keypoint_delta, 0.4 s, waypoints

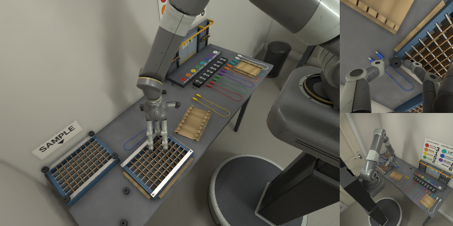R -99 686 494, 0 100 0, -1 0 -100, 32, tips 0 -29 175, 30 124 157, 0 27 178, -30 124 157. Base. Camera 1556, -6 77 64, 100 7 0

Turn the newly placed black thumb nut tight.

R501500501468500483533500517t500500500i500499501m500500500r500499501 B500500501
